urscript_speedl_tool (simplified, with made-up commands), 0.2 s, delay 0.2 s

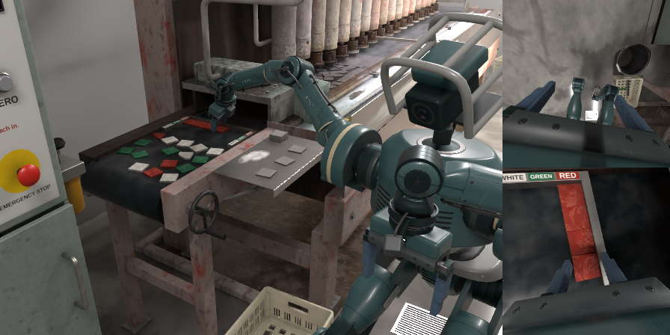R -135 608 1604, -22 87 44, 54 -26 80, 54. L 230 503 574, 0 100 0, -68 0 73, 110. Base. Camera 1433, -1 44 90, 100 2 0

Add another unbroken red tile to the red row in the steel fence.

right: speedl(in_tool([0.011, -0.119, -0.067, 0.04, -0.02, 0.14]), a=5)
right: rq_move(124)
left: speedl(in_tool([0.000, 0.000, 0.000, 0.00, 0.00, 0.00]), a=5)
left: rq_move(0)
set_base([0.000, 0.000, 0.00])
